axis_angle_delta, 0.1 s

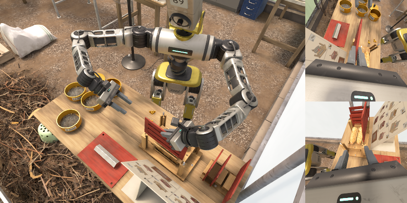R 425 -177 290, 8 82 -57, 100 -10 0, 48. L 516 20 300, -31 -67 -68, -91 42 0, 6. Base. Camera 916 61 1012, -60 -14 -79, -25 97 1

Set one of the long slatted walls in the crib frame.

right position: 0.0 0.0 0.0; rotation: -0.28 0.27 0.92 0.1
left position: 0.0 0.0 -0.5; gripper: 0.0
base: 0.0 0.0 0.0
